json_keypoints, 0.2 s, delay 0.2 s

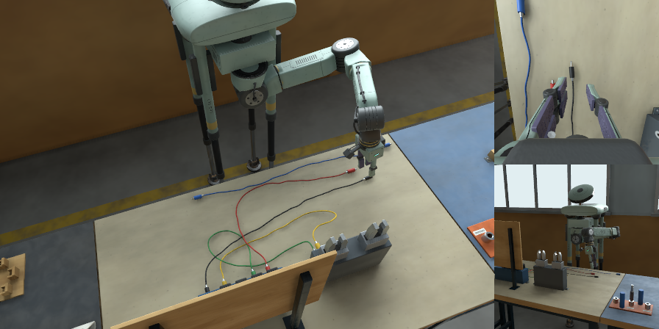R 645 258 94, 7 18 -98, 100 -4 6, 34. Base. Camera 1176 -351 1099, -57 19 -80, 37 93 -4
{"arm": {"points": [637.2, 235.7, 211.2, 618.4, 258.8, 91.9, 672.1, 256.7, 95.2]}, "base": [0.0, 0.0, 0.000]}

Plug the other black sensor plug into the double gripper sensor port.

{"arm": {"points": [639.6, 245.9, 208.2, 612.4, 266.8, 90.1, 666.3, 268.1, 90.3]}, "base": [0.1, 0.0, 0.000]}
